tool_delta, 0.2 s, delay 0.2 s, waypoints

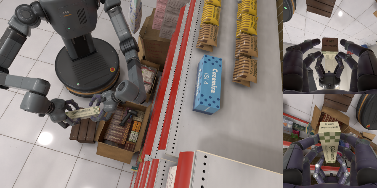R -283 962 288, 36 93 10, -22 -2 97, 39, tips 22 -29 175, 22 29 175, -22 29 175, -22 -29 175. L -172 956 314, -64 75 -15, 22 -1 -97, 58, tips 22 39 176, 22 -38 175, -22 -38 175, -22 38 175. Camera 1715, 7 91 41, 100 -8 0

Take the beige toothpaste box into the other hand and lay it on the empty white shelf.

R499500499500500501485t500512496i500486496m500483495r500515495 L500500500500500500502t500500500i500499500m500499500r500501500
